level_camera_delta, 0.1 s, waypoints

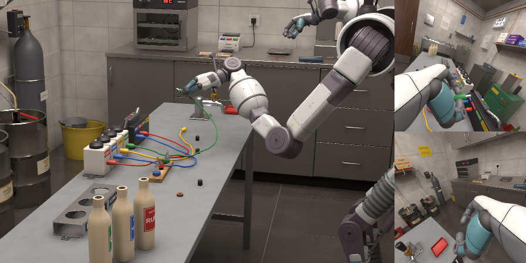R 451 400 3019, -63 76 -16, -25 0 97, 14, tips 24 34 133, 26 82 135, 9 54 92. L -59 574 2489, -82 57 9, 20 14 97, 3, tips 24 -39 133, 27 -70 135, 9 -56 78. Base. Camera 1586, 0 28 96, 100 -1 0

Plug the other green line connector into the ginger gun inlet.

R500500500500500500501t500500500i500501500m500500500 L482518497493495492497t503483492i503514492m500500500 B500500500
